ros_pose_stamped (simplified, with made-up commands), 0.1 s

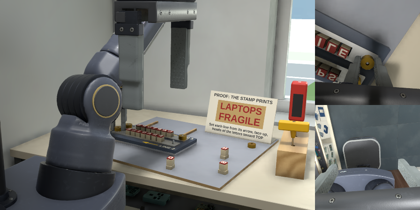R 363 -98 338, 0 0 -100, 0 -100 0, 110. L -95 578 48, -1 -1 -100, -97 -24 1, 23. Base. Camera 553 -505 427, -41 88 -24, 90 43 1
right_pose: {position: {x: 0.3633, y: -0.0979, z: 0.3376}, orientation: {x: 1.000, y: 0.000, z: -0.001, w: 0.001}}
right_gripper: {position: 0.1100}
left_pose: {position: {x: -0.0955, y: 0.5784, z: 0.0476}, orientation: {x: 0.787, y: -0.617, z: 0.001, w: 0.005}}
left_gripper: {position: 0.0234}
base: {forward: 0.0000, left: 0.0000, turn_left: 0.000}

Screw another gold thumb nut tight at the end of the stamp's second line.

right_pose: {position: {x: 0.3634, y: -0.0981, z: 0.3376}, orientation: {x: 1.000, y: 0.000, z: -0.001, w: 0.000}}
left_pose: {position: {x: -0.0952, y: 0.5784, z: 0.0479}, orientation: {x: 0.753, y: -0.658, z: 0.000, w: 0.004}}
left_gripper: {position: 0.0133}
